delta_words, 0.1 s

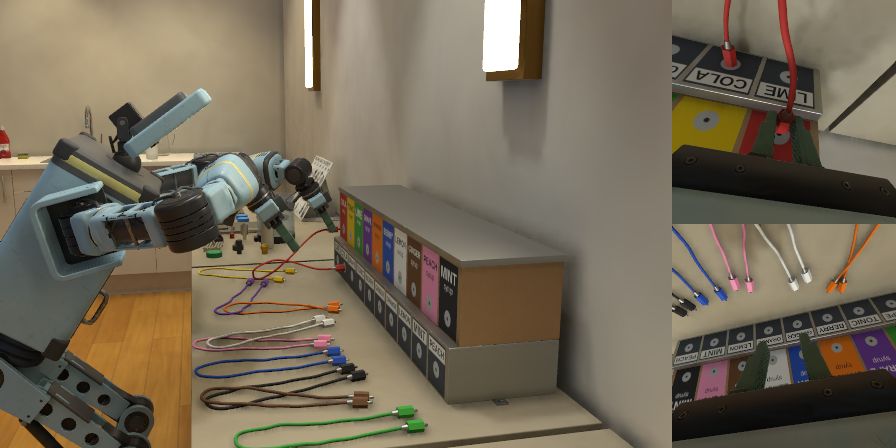R -102 335 1522, 56 82 13, -21 0 98, 38. L -15 406 2083, 49 87 9, -19 0 98, 19. Base. Camera 557, 0 19 98, 100 1 0

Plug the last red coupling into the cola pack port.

R right 0 L right 3 away 1 tipaway 0 close 19 B500500500
